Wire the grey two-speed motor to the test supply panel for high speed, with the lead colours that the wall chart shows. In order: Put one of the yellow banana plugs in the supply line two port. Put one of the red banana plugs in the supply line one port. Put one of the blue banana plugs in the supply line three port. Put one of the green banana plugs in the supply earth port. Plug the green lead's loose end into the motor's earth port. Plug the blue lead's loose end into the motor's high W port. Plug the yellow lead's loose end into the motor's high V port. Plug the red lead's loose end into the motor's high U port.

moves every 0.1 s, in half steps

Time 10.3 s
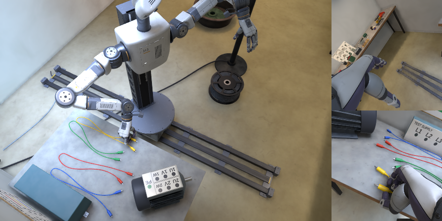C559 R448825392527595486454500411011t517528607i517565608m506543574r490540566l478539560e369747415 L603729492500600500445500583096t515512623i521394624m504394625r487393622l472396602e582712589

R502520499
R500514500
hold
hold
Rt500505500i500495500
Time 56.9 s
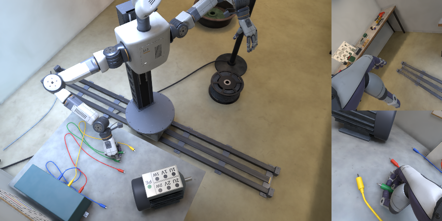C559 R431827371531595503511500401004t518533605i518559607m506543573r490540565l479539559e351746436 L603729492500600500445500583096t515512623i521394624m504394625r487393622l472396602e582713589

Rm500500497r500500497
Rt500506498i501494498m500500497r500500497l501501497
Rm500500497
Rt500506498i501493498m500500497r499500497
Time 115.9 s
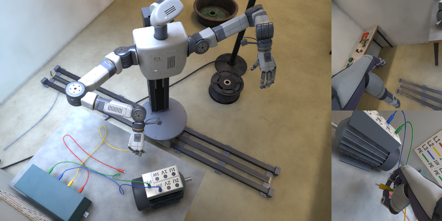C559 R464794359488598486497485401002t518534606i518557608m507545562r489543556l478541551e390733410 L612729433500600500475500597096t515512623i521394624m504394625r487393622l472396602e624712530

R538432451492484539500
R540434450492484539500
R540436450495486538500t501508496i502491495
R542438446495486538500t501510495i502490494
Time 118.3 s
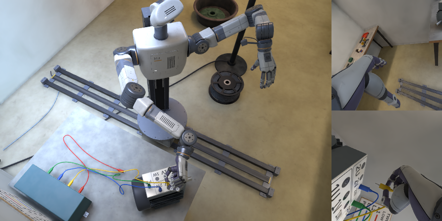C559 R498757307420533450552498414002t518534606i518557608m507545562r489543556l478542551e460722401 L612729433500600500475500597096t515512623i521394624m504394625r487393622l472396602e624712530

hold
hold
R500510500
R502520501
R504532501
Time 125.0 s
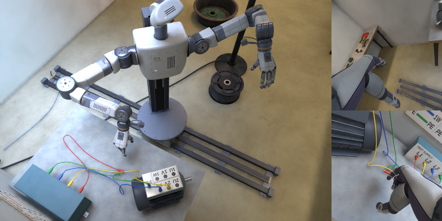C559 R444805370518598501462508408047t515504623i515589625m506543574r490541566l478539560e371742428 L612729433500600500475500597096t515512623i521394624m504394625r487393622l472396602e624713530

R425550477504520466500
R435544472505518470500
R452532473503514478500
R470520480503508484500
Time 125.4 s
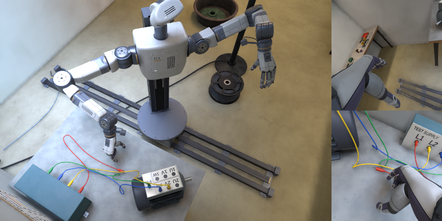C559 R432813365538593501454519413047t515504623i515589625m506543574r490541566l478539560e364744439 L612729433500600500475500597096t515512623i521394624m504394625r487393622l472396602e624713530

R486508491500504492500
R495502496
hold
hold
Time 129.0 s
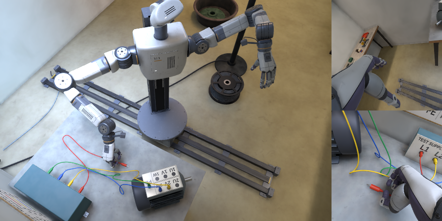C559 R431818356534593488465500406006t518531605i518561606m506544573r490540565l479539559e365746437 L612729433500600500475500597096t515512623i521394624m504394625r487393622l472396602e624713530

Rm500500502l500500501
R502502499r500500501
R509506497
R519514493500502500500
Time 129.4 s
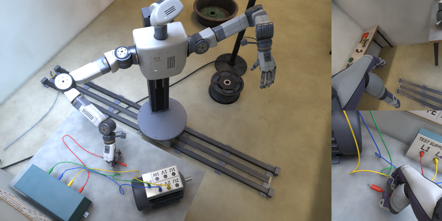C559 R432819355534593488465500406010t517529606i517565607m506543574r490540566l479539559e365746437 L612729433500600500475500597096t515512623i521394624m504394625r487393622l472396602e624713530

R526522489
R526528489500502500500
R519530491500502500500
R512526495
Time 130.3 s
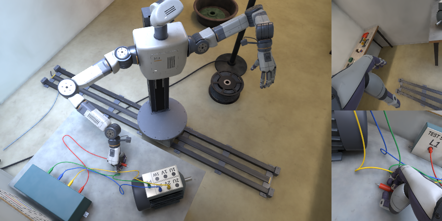C559 R437826353534593487464500407010t517529606i517565607m506543574r490540566l479539559e370750430 L612729433500600500475500597096t515512623i521394624m504394625r487393622l472396602e624713530

hold
hold
Ri500495500
R498504499
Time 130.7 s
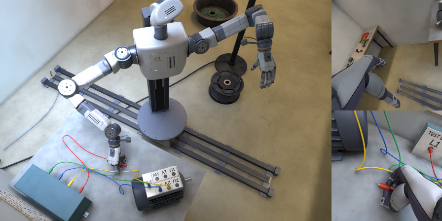C559 R437826353534593487464500407004t518533606i518560607m506543574r490540566l479539559e370750430 L612729433500600500475500597096t515512623i521394624m504394625r487393622l472396602e624713530

Rt500497500i499500500
Rt500500499i500499499m500500499r500500499l500500499
Rt500504498i501496498m500500497r500500497l501500497
Rt500506497i501494497
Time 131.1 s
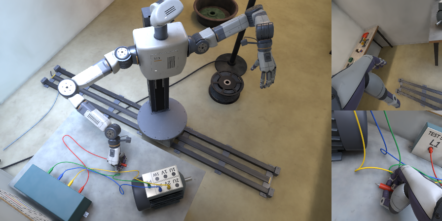C559 R437827353534593487464500407003t518533605i518559607m506543573r490540565l479539558e370750430 L612729433500600500475500597096t515512623i521394624m504394625r487393622l472396602e624713530

Ri501495498m500500497r500500497
Rt500507498i501494498m500500497r500500497l501500497
Rm500500497
Ri501493498m500500497r500500497
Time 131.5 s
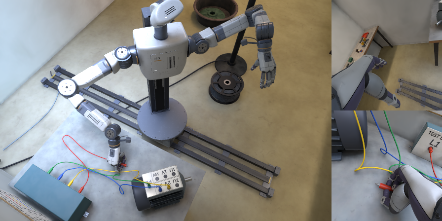C559 R437827353534593487464500407001t518534605i519558607m506543569r490540561l480539555e370750430 L612729433500600500475500597096t515512623i521394624m504394625r487393622l472396602e624713530

Rm500500497r500500497l500500498
R500500500t501511495i502489495m500500497l500501498
R500496500t502515492i503486492m500500497r499501498
R504484501499500502500i503485491m500500497r499501498l500501499
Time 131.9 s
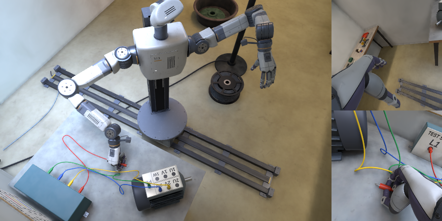C559 R437826353533593487464500407001t518535605i519557607m506543566r490540559l479540553e369750430 L612729433500600500475500597096t515512623i521394624m504394625r487393622l472396602e624713530

R509466499498498506500t502512494i502488494m500501498l500501499
R520450498498494512500t501508497i501493497m500501498r500501498l500501499
R532436497498490520500t501507497l500501499
R545430497498488529500m500501499r500501499e529470461
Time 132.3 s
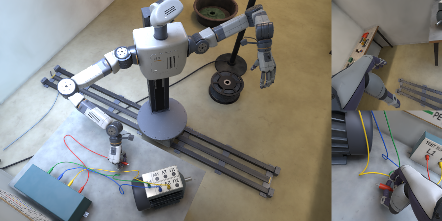C559 R440818353527595487467497406002t518535606i518558608m506544563r490541557l478541551e370748429 L612728433500600500475500597096t515512623i521394624m504394625r487393622l472396602e624712530

R554426495498486535500r500501499l500501499e540466450
R559426493497484537500t501509496i502492495r500502499
R561428493497484537500t501508497i502492496
R561428492495484538500
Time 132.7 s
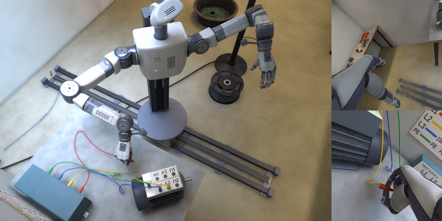C559 R450804352505599487478488403002t518535606i519558608m506545562r490543556l478542551e379741419 L612729433500600500475500597096t515512623i521394624m504394625r487393622l472396602e624712530

R560428487495484538500
R563430486497484539500t501508496
R563432484497484539500
R567432481497484539500
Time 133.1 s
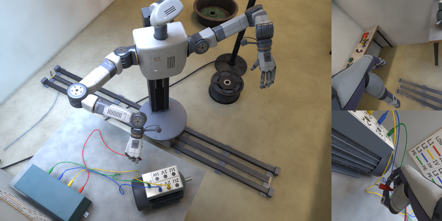C559 R461790349482597483493482402002t518534606i519558608m506545562r490543556l478542551e393734409 L612729433500600500475500597096t515512623i521394624m504394625r487393622l472396602e624712530

R565434478495484538500
R566436476495484538500
R564440476495484538500
R563444471495484536500
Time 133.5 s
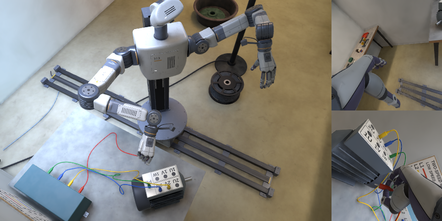C559 R473777344460589477508479403002t518534606i519558608m506545562r490543556l478542551e410726402 L612729433500600500475500597096t515512623i521394624m504394625r487393622l472396602e624712530

R562448467495484536500
R564450463495486536500
R565452459497484539500t502509496i501491495
R564456455495484538500t502511495i501489494
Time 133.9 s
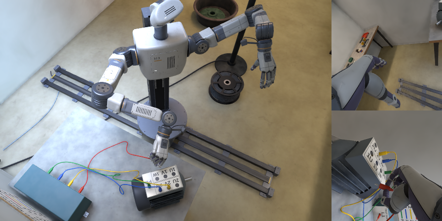C559 R484767337442576470523481405002t518534606i519558608m506545562r490543556l478542551e428719399 L612729433500600500475500597096t515512623i521394624m504394625r487393622l472396602e624712530

R561464452495484536500t502513493i502488492
R559470449496484534500t502514492i502487491
R558474447496484534500t502516491i503485491
R555480444496484534500i503485491
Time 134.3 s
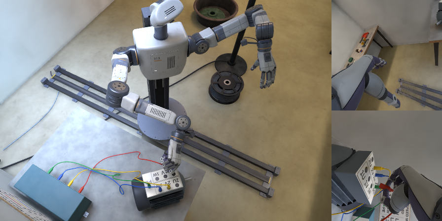C559 R495760327429559462537486408001t519535606i519557607m506545562r490543556l478542551e445717399 L612729433500600500475500597096t515512623i521394624m504394625r487393622l472396602e624712530

R552486439495484536500t502516491
R548492437494486534500
R543496442495486530500
R533500454497488524500
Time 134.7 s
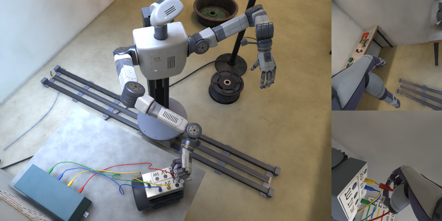C559 R504757315421541454548493412001t519535606i519557607m506545562r490543556l478542550e461722401 L612729433500600500475500597096t515512623i521394624m504394625r487393622l472396602e624712530

R523500467497492516500
R512502483498494508500e519522500
R504502493t501512494i502488493
R499502498499498502500t501508497i501493496
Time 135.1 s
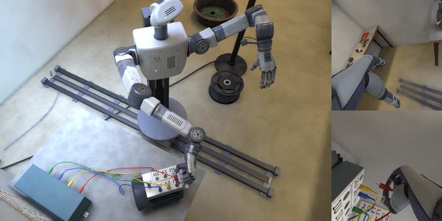C559 R508757311420534450552496415001t519535606i519557607m506545562r490543556l478542550e467726402 L612729433500600500475500597096t515512623i521394624m504394625r487393622l472396602e624713530

Rt500507497
R500500500
hold
hold
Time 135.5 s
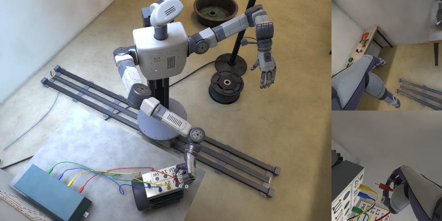C559 R508757310420534450552496415002t518535606i519558608m506545562r490543556l478542550e467726402 L612729433500600500475500597096t515512623i521394624m504394625r487393622l472396602e624713530

R502508501
R504518501502500501500e503518497
R506532502e502532494
R506538502501500502500e502538494
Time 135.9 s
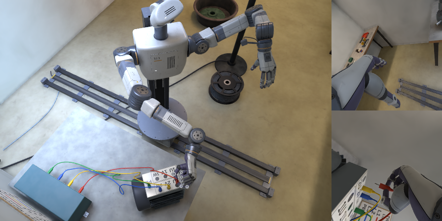C559 R508760311420534450552497415002t518534606i519558608m506545562r490543556l478542550e467729401 L612729433500600500475500597096t515512623i521394624m504394625r487393622l472396602e624713530

R504536501501500502500e501534496
R502530501e503528497
R500522500e499522498
R499518502e499520496
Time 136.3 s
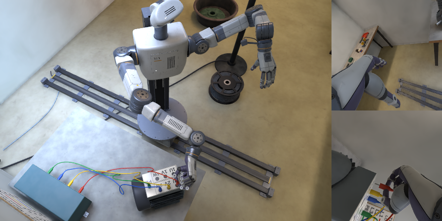C559 R509766311420533450552498415002t518534606i519558608m506545562r490543556l478542550e467735401 L612729433500600500475500597096t515512623i521394624m504394625r487393622l472396602e624713530

R500514500e499518498
R500514500e499518498
R500512500
R500510500t502508496i501492496
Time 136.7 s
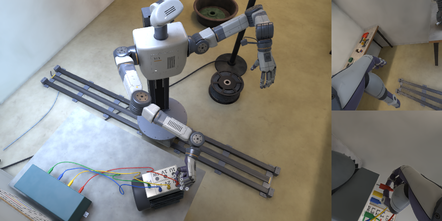C559 R509768311420533450552498415002t517535606i519558608m506545562r490543556l478542551e467738400 L612729433500600500475500597096t515512623i521394624m504394625r487393622l472396602e624713530

Rt502510495i501490495
Rt502512494i502489494
Rt502513493i502487493
Rt503515492i503486491
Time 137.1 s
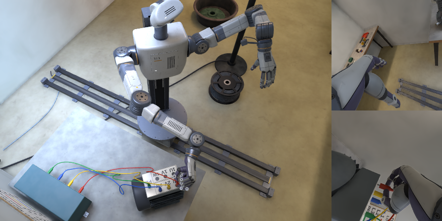C559 R509768311420533450552498415001t518535606i521558608m506545562r490543556l478542550e467738400 L612729433500600500475500597096t515512623i521394624m504394625r487393622l472396602e624713530

Rt502516491i500484489
Ri498483488
R501504502t503516491i501484490
Rt503514493i502486492
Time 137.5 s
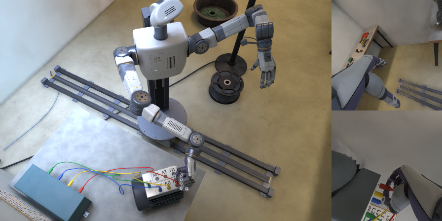C559 R509769311420533450552498415001t517535606i518557607m506545562r490543556l478542550e467738400 L612729433500600500475500597096t515512623i521394624m504394625r487393622l472396602e623713530

Rt503512494i502488494
Rt503513493i503487493
R501504498t503515491i503485491
R500510500t503516491
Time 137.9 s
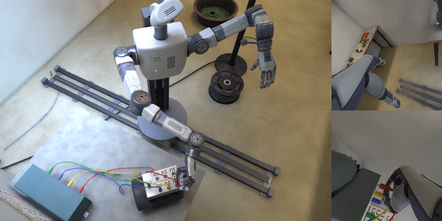C559 R509769311420533450552498415001t518535606i518557608m506545562r490543556l478542550e467738400 L612729433500600500475500597096t515512623i521394624m504394625r487393622l472396602e623713530

R500516500
R500524500i503484490
R501528498
R501530498
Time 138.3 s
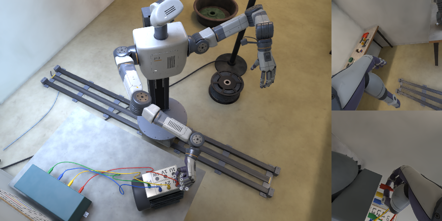C559 R509770311420533450552497415001t517535606i519558608m506545562r490543556l478542550e467739400 L612728433500600500475500597096t515512623i521394624m504394625r487393622l472396602e624713530

R501526498
hold
hold
R501518498
R501514498
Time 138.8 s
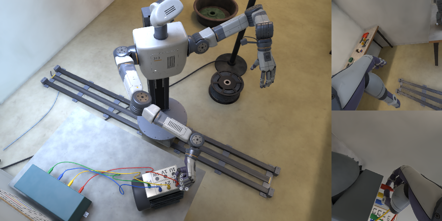C559 R509771311420533450552497415001t516536606i519558608m506545562r490543556l478542550e467739400 L612728433500600500475500597096t515512623i521394624m504394625r487393622l472396602e624713530

R501508498
R501504498t502512494i502488493
R501500498t500504498i500495498
R500500500t499499500i500501500
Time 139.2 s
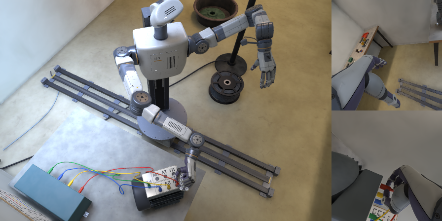C559 R509770311420534450552498415002t516535606i518558608m506545562r490543556l478542550e467739400 L612729433500600500475500597096t515512623i521394624m504394625r487393622l472396602e623713530

Rt500497500i500503500
R500498500t500495500i500505499
R507496504t500493501i499507499m500499505r500498504l500498504
R516492509t501496501m500498507l500499503
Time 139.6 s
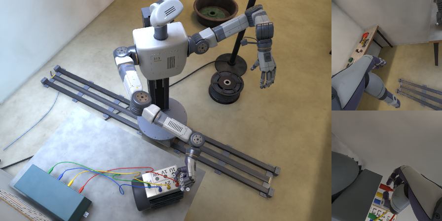C559 R509770312420533450552498415011t516529606i518564607m506544565r490542558l478541552e467739400 L612729433500600500475500597096t515512623i521394624m504394625r487393622l472396602e623713530

R526482516t501499500i499503500m500499508r500498507l501498506
R533470521i500500501m500500506r500500504l500499502
R537458528m500500505r500500504l501498503
R535450536i500499500l501499503
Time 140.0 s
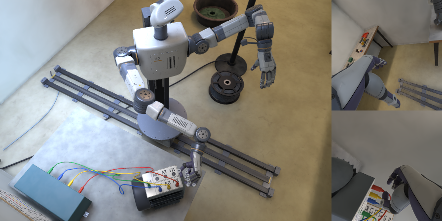C559 R516764316420533450552498415011t517529606i517566608m506543573r490541563l478539556e471736402 L612729433500600500475500597096t515512623i521394624m504394625r487393622l472396602e623712530

R530444547r500500502
R527446554r500500502
R522450557l500500501
R519458554r500499501
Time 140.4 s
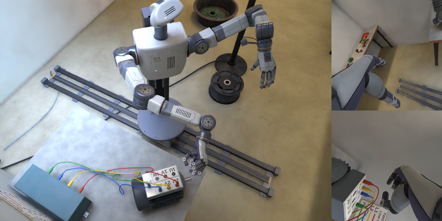C559 R521754326420533450552498415010t517529606i517565608m506543574r490541565l479539559e472729403 L612729433500600500475500597096t515512623i521394624m504394625r487393622l472396602e623713530

R512470541
R508482528
hold
hold
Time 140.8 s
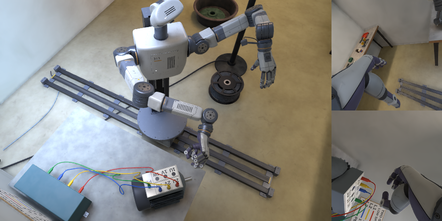C559 R522750331420533450552498415010t517529606i517565608m506543574r490540566l479539559e471725404 L612729433500600500475500597096t515512623i521394624m504394625r487393622l472396602e623713530

hold
hold
hold
hold
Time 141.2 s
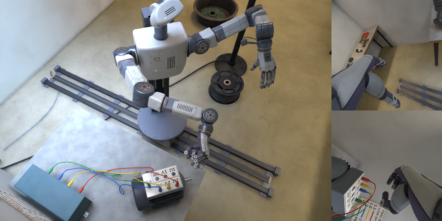C559 R522751331420533450552498415010t517529606i517565608m506543574r490540566l479539559e471725404 L612729433500600500475500597096t515512623i521394624m504394625r487393622l472396602e623713530

hold
hold
hold
hold
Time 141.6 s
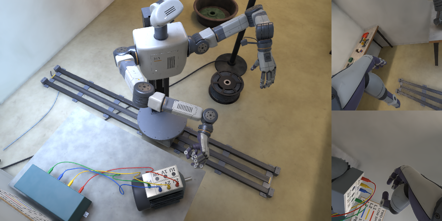C559 R522751331420533450552498415010t517529606i517565608m506543574r490540566l479539559e471725404 L612729433500600500475500597096t515512623i521394624m504394625r487393622l472396602e623713530

done
